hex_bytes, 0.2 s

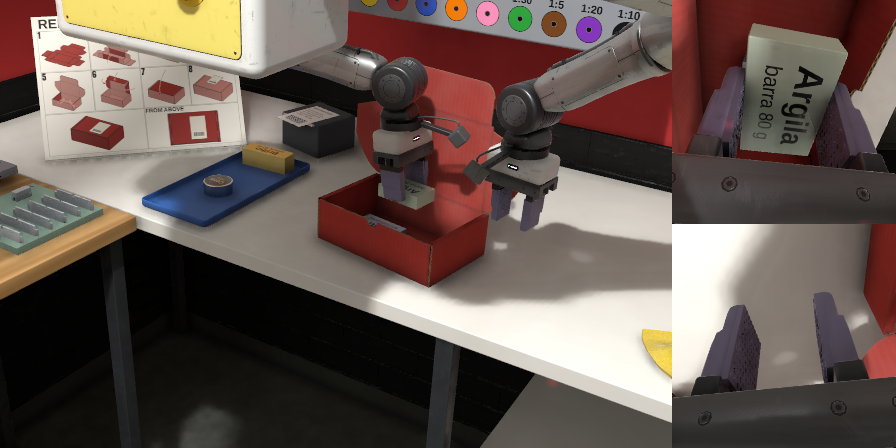R 286 566 1175, -1 100 1, -74 -1 67, 40. L 130 581 1303, 10 99 -9, -66 0 -75, 49. Camera 701, 1 45 89, 100 -3 0

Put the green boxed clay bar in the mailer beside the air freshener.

80080080080080080093791E7889237F57FE828810
